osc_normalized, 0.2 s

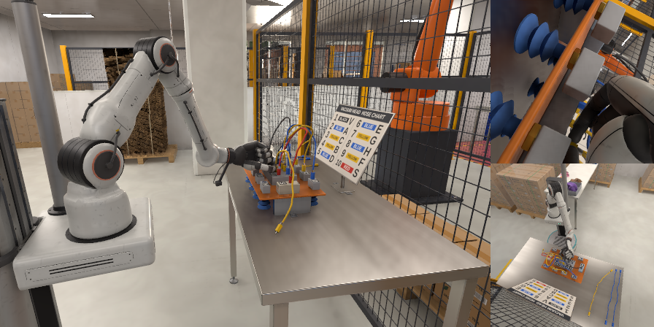R 693 269 1013, 80 -56 -21, 58 82 1, 0, tips 25 52 155, 26 79 157, 9 64 89, -15 61 79, -31 59 72. Base. Camera 201 -784 1368, 30 91 -28, 95 -32 -1

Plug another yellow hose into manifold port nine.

[-0.001, -0.002, -0.029, 0.000, 0.000, 0.000, 0.99, 0.000, 0.000, 0.000, 0.000, 0.000, 0.000, 0.000, 0.000, 0.000, 0.000, 0.000, 0.000, 0.000, 0.000, 0.000, 0.000, 0.000, 0.000]
